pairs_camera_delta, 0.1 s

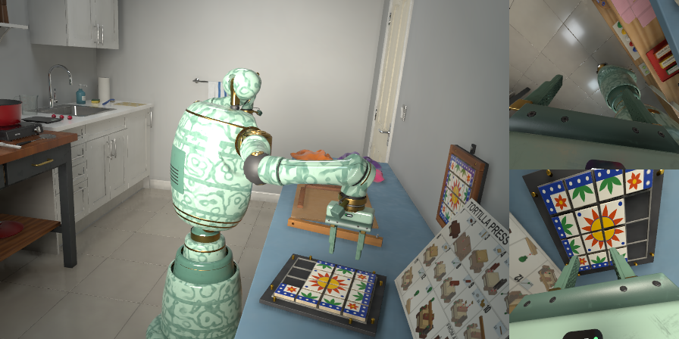R 230 208 1034, -7 96 27, -92 -16 35, 56. L -49 -155 2080, -7 96 27, 44 27 -86, 110. Base. Camera 569, 7 -96 -26

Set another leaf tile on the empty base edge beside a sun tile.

R: position x=+0 y=+0 z=+0 | L: position x=+0 y=+0 z=+0 | base forward=+2 left=+2 turn_left=+0.0
